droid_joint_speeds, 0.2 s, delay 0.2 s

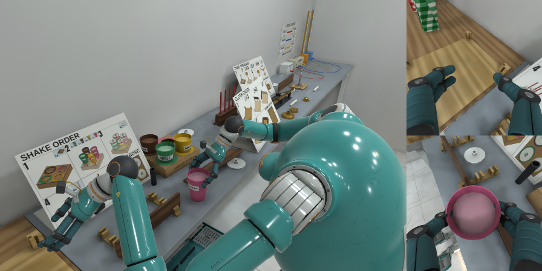R joints 60 34 -43 122 -124 78 -76, 419 51 96, 27 59 -76, 91 -41 0, 72, tips 0 -47 146, 12 43 146, -12 41 146. L joints 33 57 9 115 16 -108 144, 496 541 202, 50 61 -61, 77 -63 1, 69, tips 0 44 146, 12 -42 147, -12 -42 147. Torso joints 467. Base. Camera -80 709 722, 52 -71 -48, -81 -59 0

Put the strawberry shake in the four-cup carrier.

[0.19, 0.05, 0.19, 0.04, 0.24, 0.12, 0.09, 0.56, 0.000, 0.000, 0.000, 0.000, 0.000, 0.000, 0.000, 0.000, 0.000, 0.00, 0.00, 0.00, 0.00, 0.00, 0.00, 0.00, 0.45, 0.000, 0.000, 0.000, 0.000, 0.000, 0.000, 0.000, 0.000, 0.000, 0.000, 0.000, 0.000, 0.00]
